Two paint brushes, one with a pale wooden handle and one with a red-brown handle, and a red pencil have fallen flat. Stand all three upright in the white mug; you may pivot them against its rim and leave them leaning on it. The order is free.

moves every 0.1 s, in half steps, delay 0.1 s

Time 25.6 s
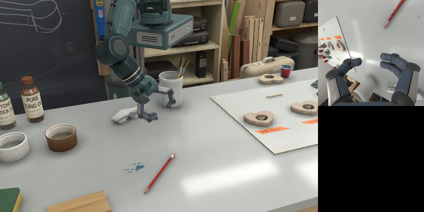C528 R501612445549587502413549493035t500475608i510524609m490524609e484531492

R514526451504548547500
R515524455500548546500
R514524458496546545500
R515526462491544543500
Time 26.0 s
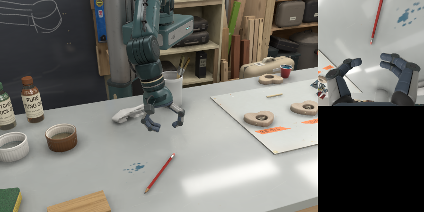C528 R503618435515598492405517526035t500475608i510524609m490524609e498534490

R513522469488538535500
R508514479491526526500
R501508491495516516500
hold
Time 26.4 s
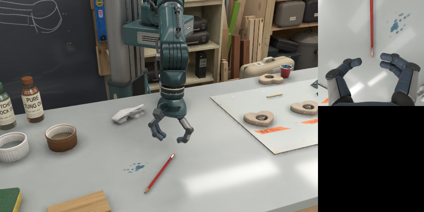C528 R505622429493599485411500545035t500475608i510524609m490524609e507540489

R499500503
hold
hold
R497514505t500506500i500495500m500495500
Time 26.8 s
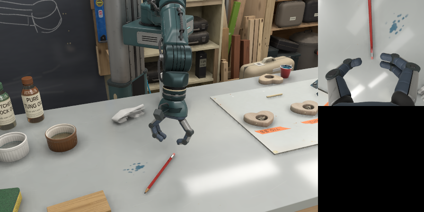C528 R505622429492598484411500545035t500475608i510524609m490524609e507541489

R498532507
R497540505i500495500m500495500
R497542505i500495500m500495500
R497540505m500497500
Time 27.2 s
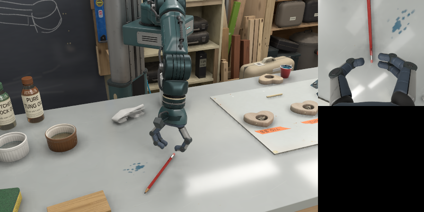C528 R504631429492598485411500545024t500480608i510519609m490519609e507546489

R499536504t500501500
R499530504t500499500m500499500
R499524504t500504498i500495498m500495498
R499514503t500501500i500499500m500499500
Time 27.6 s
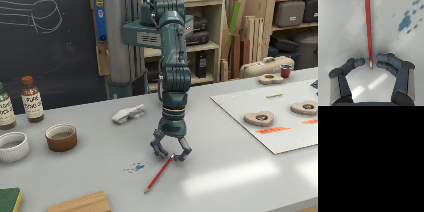C528 R504638430492598485411500545019t500482607i510515608m490515607e507552488

Rt500505498i500496498m500496499
Rt500500501i500502501m500503502
Rm500503503
Rt500502501i500497501m500499503
Rt500504501m500498503
Rt500505500m500497502
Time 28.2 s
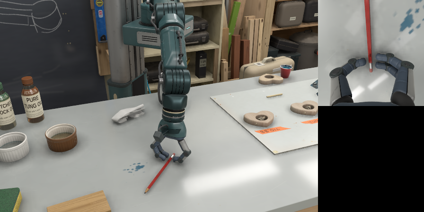C528 R504638429492598485411500545016t500484608i510514609m490514608e507553488

Rt500504500i500495500m500496501
Rt500504500i500495500m500496501
hold
Rt500503500i500495500m500497502
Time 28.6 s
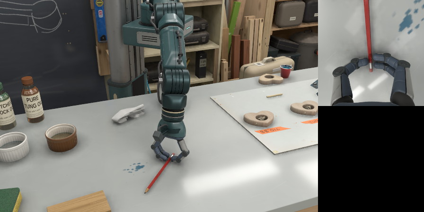C528 R504638430492598485411500545006t500489608i510509609m490510607e506553488

Rt500503500i500495500m500497502
Rt500499500i500499500m500501502
Rt500501498i500499498m500501500
Rt500502498i500498498m500500499
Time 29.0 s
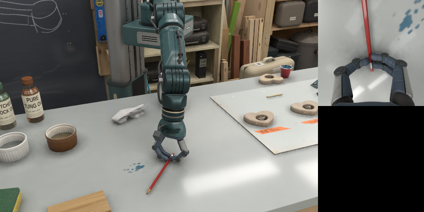C528 R504638429492598485411500545003t500490608i510507610m490509608e506553488

Ri500499498
Rt500503499i500498499m500498501
R501500504
hold
